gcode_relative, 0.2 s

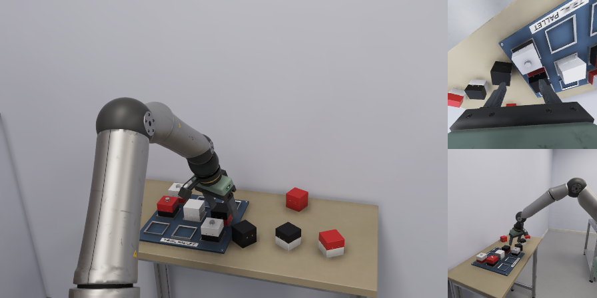R 684 15 96, 32 -15 -94, 40 92 -1, 70. Base. Camera -368 -335 775, 87 28 -41, 29 -96 -4

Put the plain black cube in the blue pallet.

G91 G1 X-16.5 Y-29.1 Z-4.7 A-0.5 B-2.3 C-6.2 S69.7
